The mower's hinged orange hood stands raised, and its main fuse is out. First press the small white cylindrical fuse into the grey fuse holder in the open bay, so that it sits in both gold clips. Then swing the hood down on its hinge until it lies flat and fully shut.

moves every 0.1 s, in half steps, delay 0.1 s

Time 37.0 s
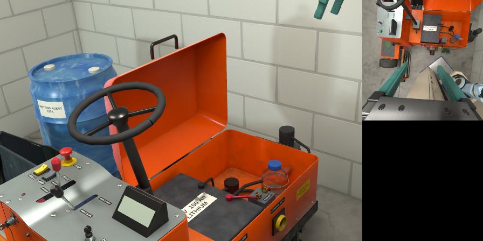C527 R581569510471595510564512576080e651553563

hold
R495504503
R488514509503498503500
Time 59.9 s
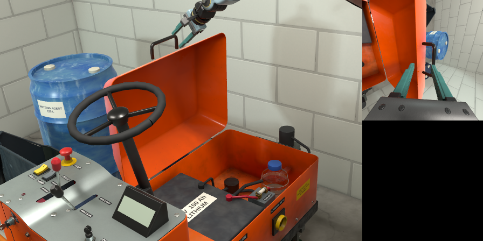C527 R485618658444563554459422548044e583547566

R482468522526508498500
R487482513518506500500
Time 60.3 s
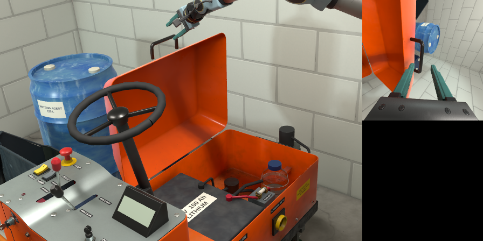C527 R482612662447553567461415536044e576556557

R500500500502500500500
hold
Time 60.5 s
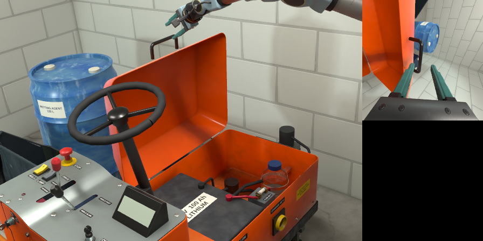C527 R481612662448553567460415536044e575558556

hold
hold
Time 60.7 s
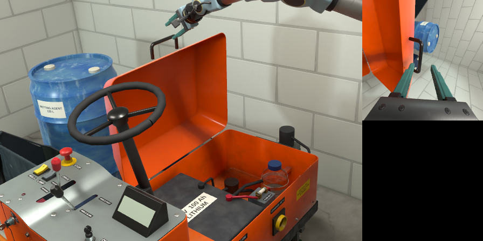C527 R481612662448552567460415535044e575558556

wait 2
R504498501
hold
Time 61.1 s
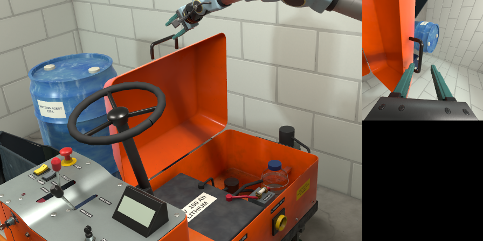C527 R481612662448552567460415535044e575558556

R502496502
hold
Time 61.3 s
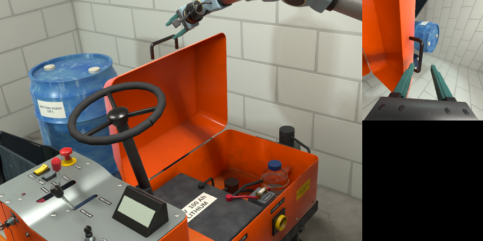C527 R481612662448552567460415535044e575558556

hold
R497506507
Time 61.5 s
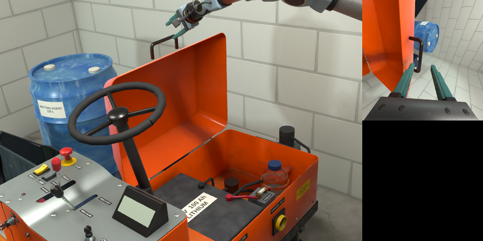C527 R481612662448552567460415535044e575558556

R493514514
R486524528
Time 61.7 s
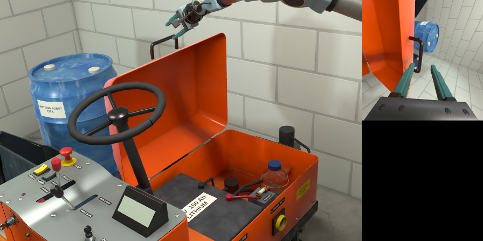C527 R481612663448552567460415535044e575559557

R476532538500500500492
R471538545
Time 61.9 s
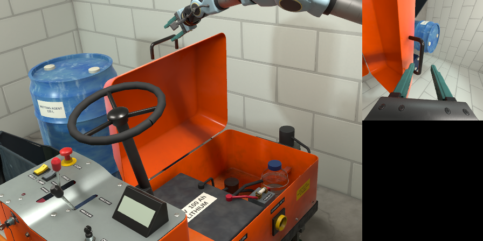C527 R479616667448552567460415535044e574562559

R469536544
R474530539
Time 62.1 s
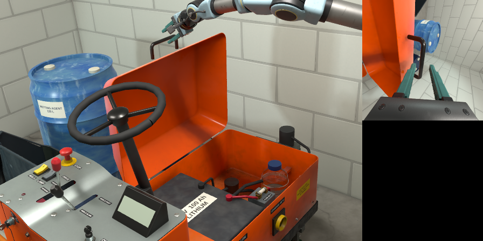C527 R475621672448553568460415535036e572570565

R478524529
R484516520
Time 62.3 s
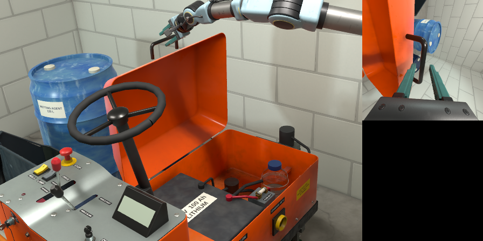C527 R473624676448553568460415535036e571578571

R490510512
hold
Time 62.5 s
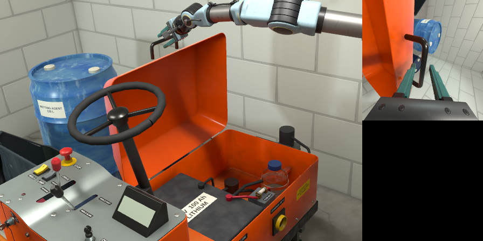C527 R471626678448552568460415535036e572583575

hold
R500496500
